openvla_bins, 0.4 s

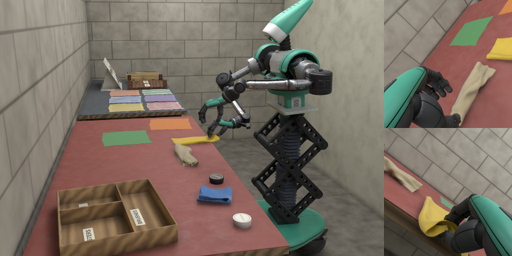R 106 47 2080, -64 77 0, -70 -59 -39, 0, tips 16 42 122, 21 55 125, 5 54 124, -12 51 122, -27 53 109. L 83 -29 1737, -17 93 31, 93 26 -25, 40, tips 15 -19 125, 21 -74 125, 4 -74 125, -13 -75 122, -28 -77 109. Base. Camera 641, 0 -96 -28

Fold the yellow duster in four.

128 128 128 128 128 128 0 128 128 128 128 128 129 128 127 128 128 127 128 128 128 128 128 128 128 128 128 128 105 128 128 128 128 128 128 128 128 128 128 128 128 128 128 128 128 128 128
